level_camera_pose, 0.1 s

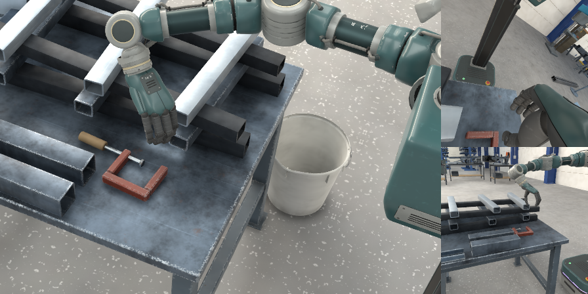R -38 1066 1046, 1 100 0, 61 0 -79, 39, tips 15 20 125, 21 74 125, 4 74 125, -13 75 122, -28 77 110. Camera 1923, 6 73 68, 100 -9 0
R490767512501600500561500421039t500500500i500500500m500500500r500500500l500500500

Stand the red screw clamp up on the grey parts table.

R488768511500600500548500412040
